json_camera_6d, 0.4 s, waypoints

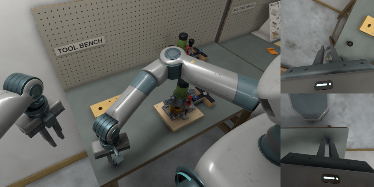R -107 288 762, 0 70 71, -94 24 -24, 14. L -305 167 662, 0 70 71, 52 -61 60, 26. Base. Camera 761, 0 -70 -71
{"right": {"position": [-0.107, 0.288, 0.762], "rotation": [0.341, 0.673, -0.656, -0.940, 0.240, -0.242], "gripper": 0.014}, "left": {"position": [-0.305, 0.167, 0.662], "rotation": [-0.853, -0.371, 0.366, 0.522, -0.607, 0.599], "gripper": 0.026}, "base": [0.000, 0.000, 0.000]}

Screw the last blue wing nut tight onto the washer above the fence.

{"right": {"position": [-0.101, 0.252, 0.731], "rotation": [0.345, 0.672, -0.655, -0.939, 0.243, -0.244], "gripper": 0.000}, "left": {"position": [-0.305, 0.167, 0.663], "rotation": [-0.853, -0.371, 0.366, 0.522, -0.607, 0.599], "gripper": 0.026}, "base": [0.000, 0.000, 0.000]}
